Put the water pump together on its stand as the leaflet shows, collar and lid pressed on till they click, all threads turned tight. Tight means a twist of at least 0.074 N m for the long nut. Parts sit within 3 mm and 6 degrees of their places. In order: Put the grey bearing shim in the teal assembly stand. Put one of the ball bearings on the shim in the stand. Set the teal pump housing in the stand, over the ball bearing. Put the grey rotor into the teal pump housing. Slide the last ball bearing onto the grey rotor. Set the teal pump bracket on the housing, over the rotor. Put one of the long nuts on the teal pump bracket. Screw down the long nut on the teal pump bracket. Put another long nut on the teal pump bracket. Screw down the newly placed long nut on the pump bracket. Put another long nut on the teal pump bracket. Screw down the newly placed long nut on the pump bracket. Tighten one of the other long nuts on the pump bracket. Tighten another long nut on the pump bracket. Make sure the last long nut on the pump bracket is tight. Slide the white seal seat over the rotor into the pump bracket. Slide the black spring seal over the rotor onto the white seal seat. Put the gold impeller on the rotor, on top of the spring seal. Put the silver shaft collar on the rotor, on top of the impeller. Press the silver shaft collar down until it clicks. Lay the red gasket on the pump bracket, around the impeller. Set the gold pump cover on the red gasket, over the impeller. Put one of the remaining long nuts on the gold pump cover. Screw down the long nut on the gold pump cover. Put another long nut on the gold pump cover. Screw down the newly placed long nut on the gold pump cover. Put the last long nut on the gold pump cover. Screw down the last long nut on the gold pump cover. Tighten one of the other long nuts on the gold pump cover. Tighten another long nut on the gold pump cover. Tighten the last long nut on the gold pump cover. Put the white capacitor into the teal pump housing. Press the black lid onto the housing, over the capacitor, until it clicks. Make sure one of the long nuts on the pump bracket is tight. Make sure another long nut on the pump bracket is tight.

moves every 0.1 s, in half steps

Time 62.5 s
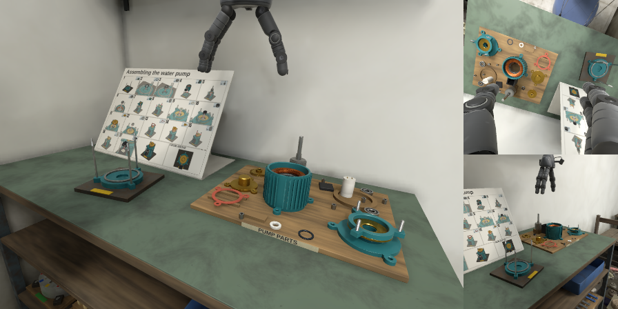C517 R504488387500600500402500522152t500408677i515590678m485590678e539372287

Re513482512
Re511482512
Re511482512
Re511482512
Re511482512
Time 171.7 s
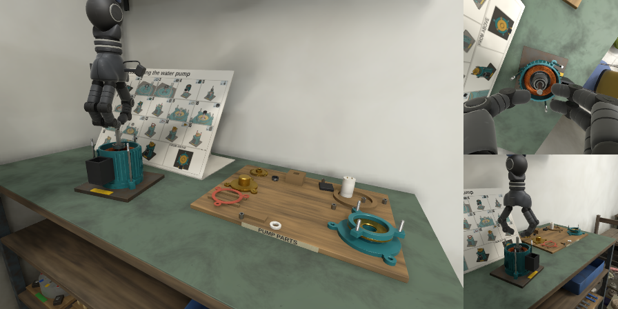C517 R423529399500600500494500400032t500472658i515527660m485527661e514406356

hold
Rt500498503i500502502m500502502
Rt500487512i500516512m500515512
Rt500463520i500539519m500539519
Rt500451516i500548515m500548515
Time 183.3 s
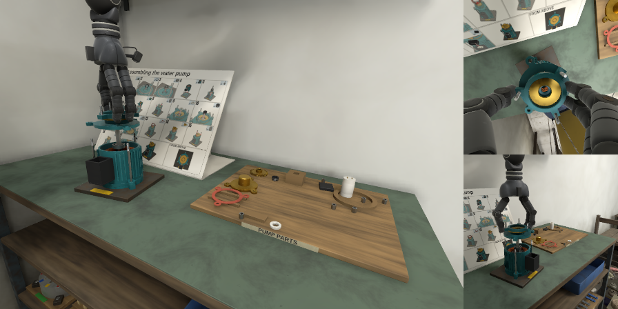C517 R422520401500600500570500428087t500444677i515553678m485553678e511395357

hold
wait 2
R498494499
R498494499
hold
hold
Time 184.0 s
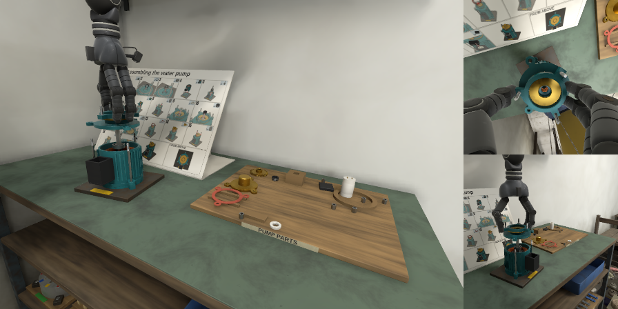C517 R422520402500600500570500428087t500444677i515553678m485553678e511395357

R497508497
R495522496500502500500
R497524497
R496516499
R496512499
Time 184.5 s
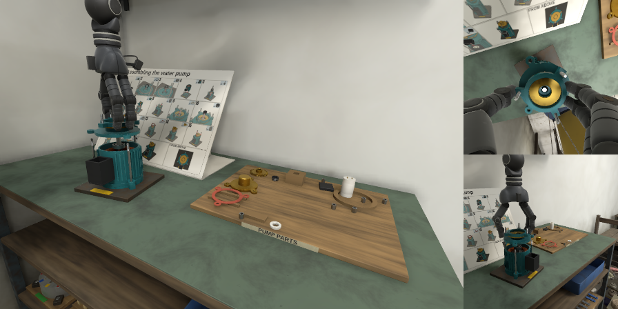C517 R422526402500600500569500427087t500444677i515553678m485553678e511399358

R497510497
R497504497
hold
hold
R499504498
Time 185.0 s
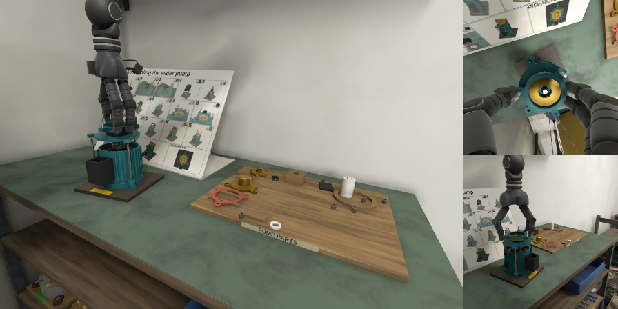C517 R422528401500600500569500428087t500444677i515553678m485553678e511401358

R499512498e498508501
Re498504501
R498496499
hold
hold
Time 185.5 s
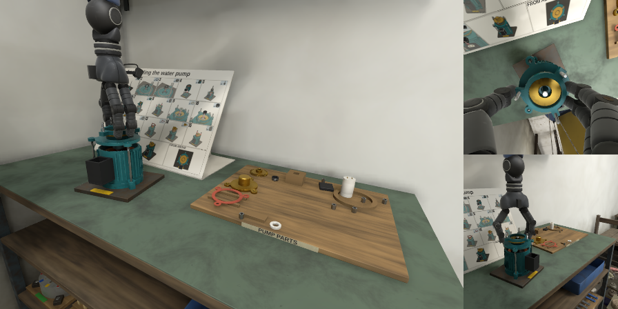C517 R422530401500600500569500428087t500444677i515553678m485553678e510402359

R497504497
R499514498
R498518499
R498512499
hold
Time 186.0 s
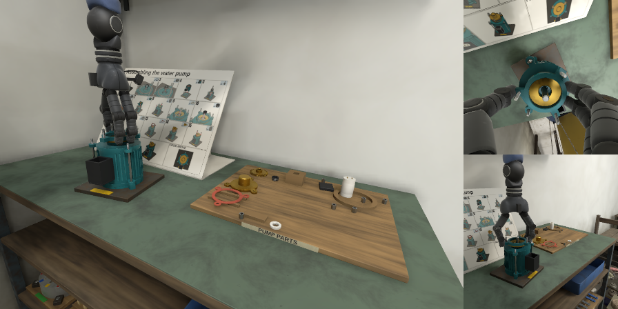C517 R422535401500600500569500428087t500444677i515553678m485553678e510405359

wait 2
R497502497t500518498i500485499m500485499
Rt500511502i500491501m500491501
Rt500495505i500502503m500508504
Rt500476503i500521503m500521503
Rt500467498i500535499m500535498
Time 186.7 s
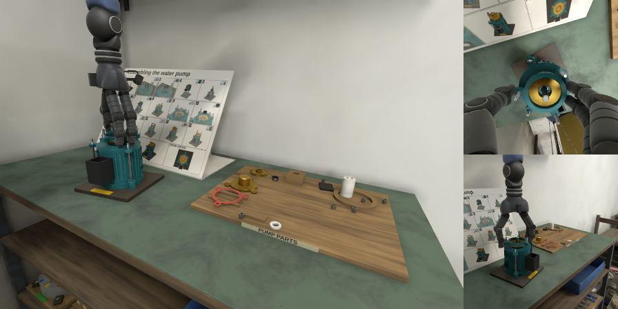C517 R422535401500600500569500428104t500435681i515560681m485563682e510405359

R498498499t500477497i500530497
Rt500489497
Rt500494498
Ri500502499
R501492498t500496499m500501500
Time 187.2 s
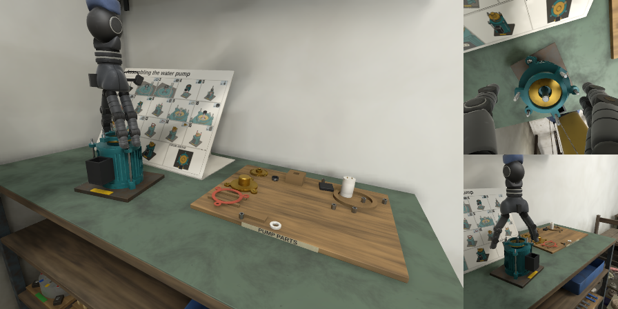C517 R422535401500600500569500428152t500408677i515590678m485590678e510405359

R512464495500502500500t500499500
R530434490500504500500t500505500i500496500m500496500
R565428484500508500500t500513500i500488500m500488500e557452454
R597444476500510500500i500488500m500489500
R616474474498512499500t500510499i500489499m500490499
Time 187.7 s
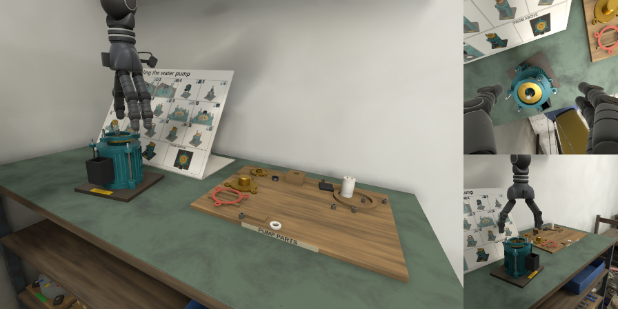C517 R436522398500600501565501424138t500418677i515579679m485579679e523396349

R621502473498514499500t500508500i500489500m500490500
R619522473498514499500t500507500i500489500m500489500e577512423
R617530472500514500500t500506500i500488500m500488500e569514422
R619532473501514498500t500506500i500488500m500489500
R619532471501514498500t500507500i500488500m500489500
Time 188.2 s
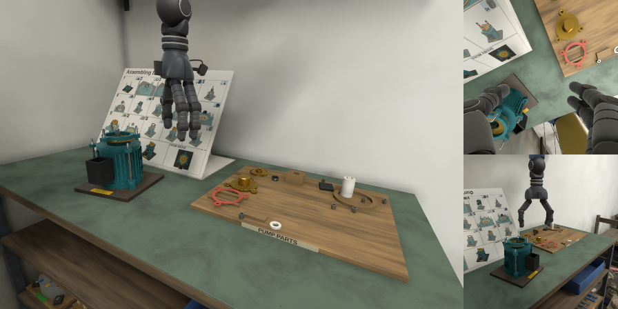C517 R469528391500600500555500416110t500430677i515561678m485563678e543398327

R617532470500514500500t500508500i500488500m500489500
R617534470500514500500t500509500i500488499m500488500e551520419
R619534473501514498500t500509500i500488494m500488497e542512427
R618534474501512498500t500509500i500488488m500488491
R616534474501512498500t500510500i500487484m500488484
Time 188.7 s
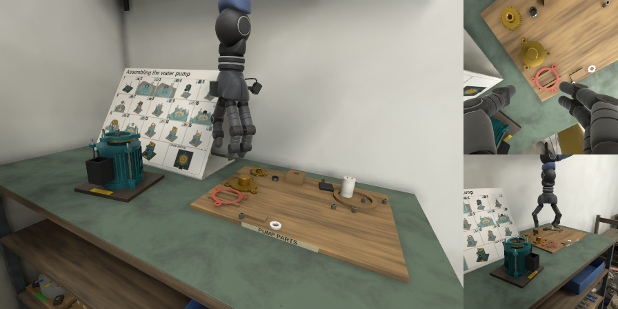C517 R502537384499600500544500410077t500443677i515541672m485543674e557403305

R617538470501514498500t500510499i500489488m500489485
R617536472501514498500t500511492i500490494m500490491e527520437
R617538472501514498500t500512486i500491498m500490497e522516446
R617538472501514498500t500512484i500488500m500488500e517514449
R616538474501514498500t500511490i500494500m500488500e515520456
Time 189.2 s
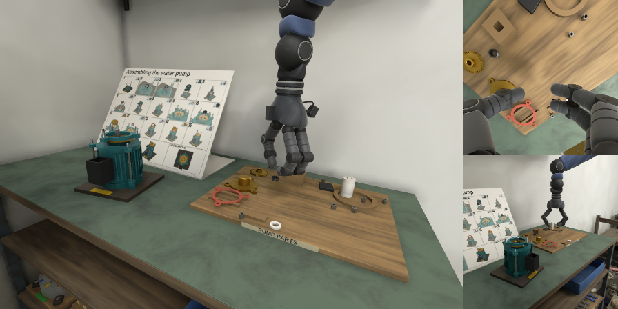C517 R534549376499600499532500405040t500462663i515524660m485526660e564407288

R617540472501514498500t500508495i500495500m500495500e512520460
R610544474501512498500t500506499i500496500m500496500e508524473
R585542479502508499500t500505500e504520487
R555538485502506499500t500505500i500498500
R526520491501504498500t500507500
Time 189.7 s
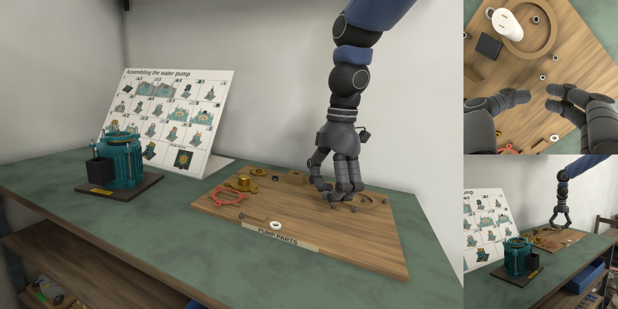C517 R560561371499600500522500402022t500473659i515518660m485518660e566412282

Rt500506500
R496496499t500506500
Rt500501499i500499499m500498499
R498500499t500502500i500499500m500499500
R506516502t500501499i500498499m500498499
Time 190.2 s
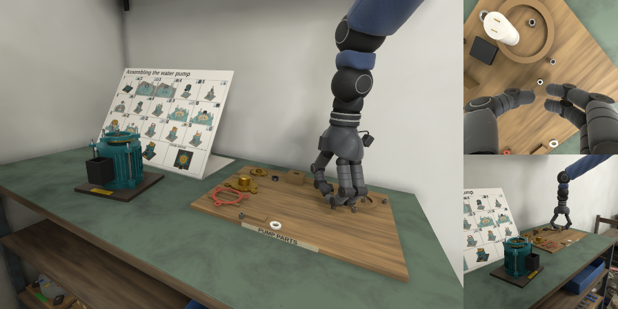C517 R561562370500600500522500402015t500479658i515517660m485517660e566413282

R511534505t500502500i500501500m500501500
R508534502m500501500
R502520501i500501501
R497506497
hold
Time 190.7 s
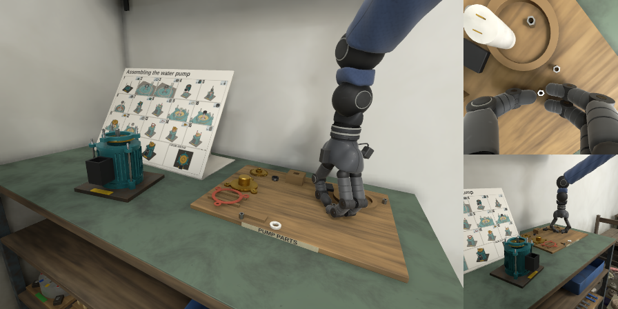C517 R563569371500600499522499402014t500481658i515517660m485517660e565416285

hold
R498498499t500504500i500496500m500496500
Rt500505500i500495499m500495500
Ri500495500m500495500
Rt500503500i500495500m500495500
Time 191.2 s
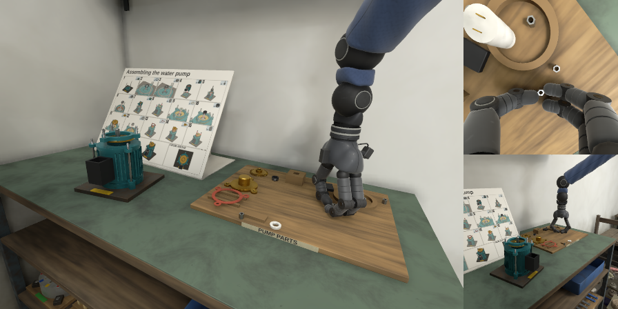C517 R563569371500600500522500402005t500486658i515513660m485513660e565416285

Rt500503500i500495500m500495500
Rt500498500i500501500m500495500
Rt500500499i500499499m500501500
Rt500502498i500498498m500501499
R496496499t500502499i500498499
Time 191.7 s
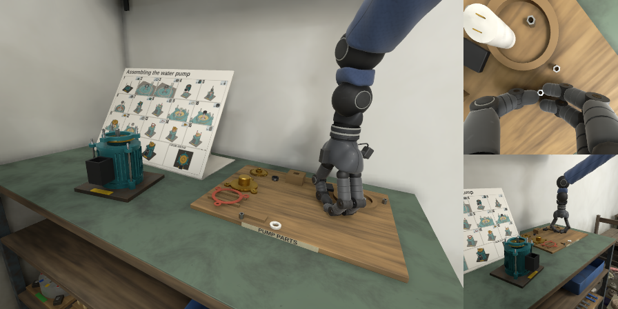C517 R563569371500600500522500402003t500486658i515512660m485509659e565416285

R496492499m500499500
R498486499
R498478499
R499472498
R499468498
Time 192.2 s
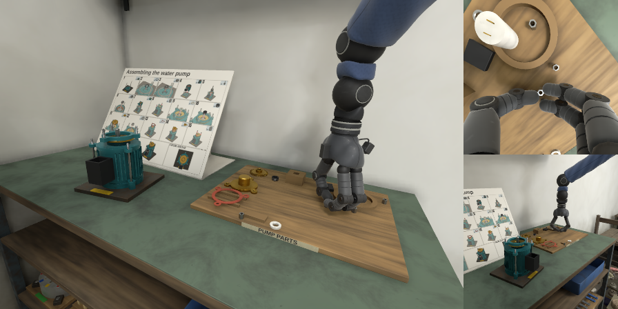C517 R563566371500600500522500402002t500486658i515512660m485509659e566415283

R499468498
R498478499
hold
hold
R471484508500510500500
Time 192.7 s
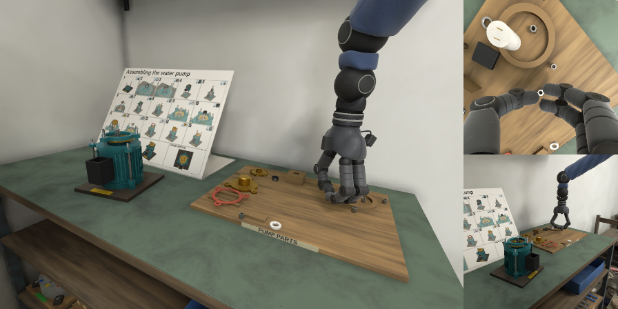C517 R563562371500600500522500402002t500486658i515512660m485509659e566413282

R439468517500522500500e494494519
R410458528500534500500e491492531
R392454535500540500500e488498540
R384454539500544500500e484498545
R382456538500546500500e481500551
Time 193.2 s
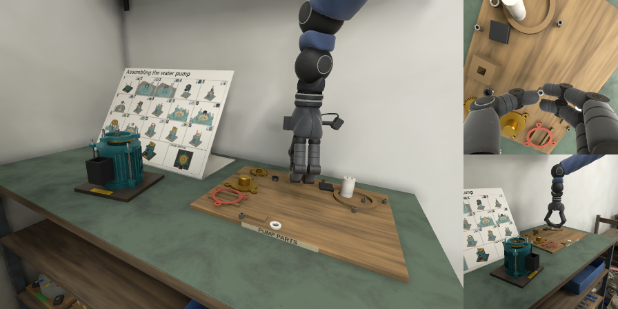C517 R540552379500600500490500400002t500486658i515512660m485509659e564411289

R382458538500546500500e478500560
R380460538498546501500e472502565
R380458540498544501500e469502568
R380458540500544500500e467498568
R380464538500546500500e462504572
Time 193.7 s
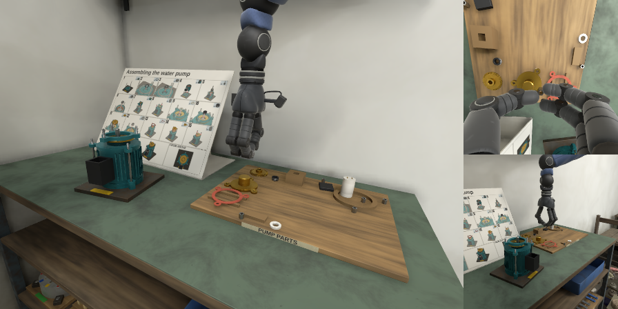C517 R508542390500600500450500414002t500486658i515512660m485509659e557410306

R380458540500546500500e459500574
R380462540500546500500e454502576
R381464536499546502500e450508577
R380458540499546502500e446496576
R380464538500546500500e435474587
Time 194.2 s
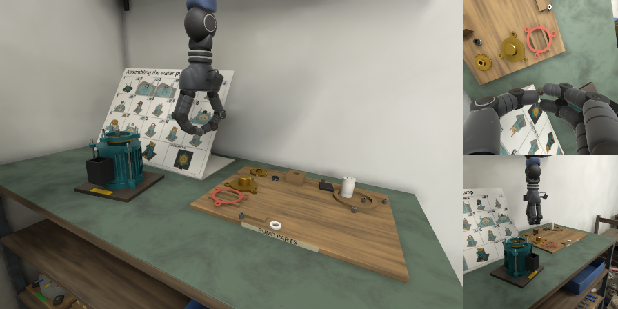C517 R476532401500600500418500443002t500486658i515512660m485509659e544409327

R380466538500546500500
R378464539500546500500
R378474537500546500500
R380482540500546500500e411464582
R387512535499544502500e411476576
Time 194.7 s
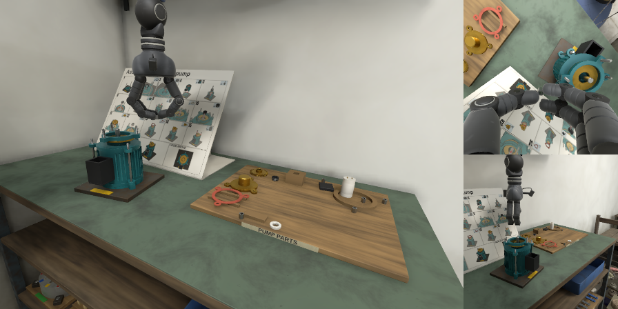C517 R444525412500600500401500483002t500486658i515512660m485509659e523404349

R399534533500538500500
R430548519500526500500
R461544511502516501500
R487526502
hold
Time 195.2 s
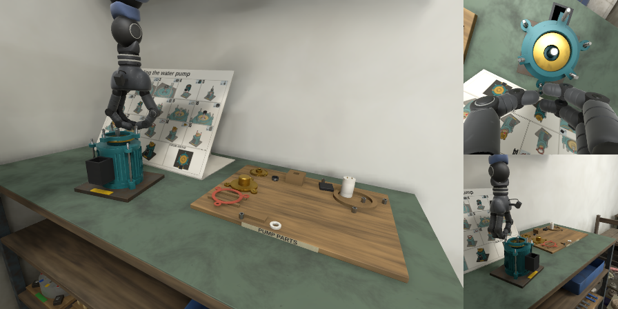C517 R428535418500600499400500506002t500486658i515512660m485509659e509411360

R498496499
R496496499
R496498499
R496504499
R497508497
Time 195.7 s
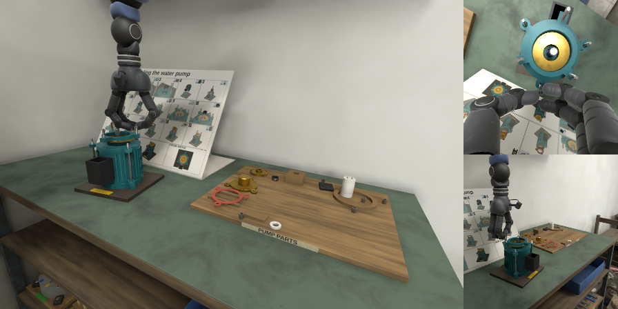C517 R427536418500600500400500505002t500486658i515512660m485509659e509411360

R499506498
R498504499
hold
R495500496
hold
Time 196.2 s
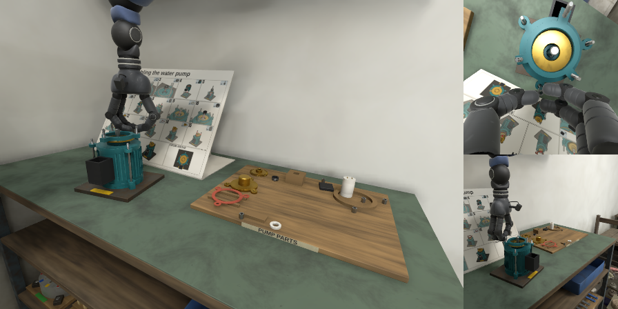C517 R427537418500600500400500505002t500486658i515512660m485509659e508412360

R497498495
R501498496
hold
R500500500
hold
